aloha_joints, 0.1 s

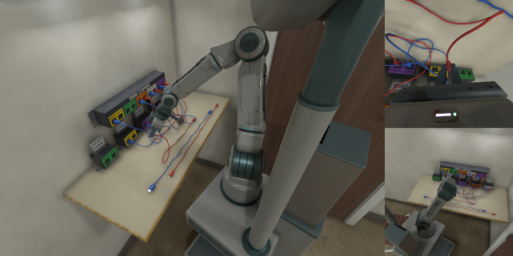R joints 66 28 78 129 -33 20 -4, 506 68 115, 40 31 -86, -60 80 0, 11. Torso joints 472. Base. Camera -93 442 676, 52 -58 -62, -77 -64 -4
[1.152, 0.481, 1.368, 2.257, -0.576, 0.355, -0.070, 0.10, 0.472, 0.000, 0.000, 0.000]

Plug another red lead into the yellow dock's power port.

[0.834, 0.461, 1.039, 2.188, -0.736, 0.271, 0.235, 0.00, 0.472, 0.000, 0.000, 0.000]
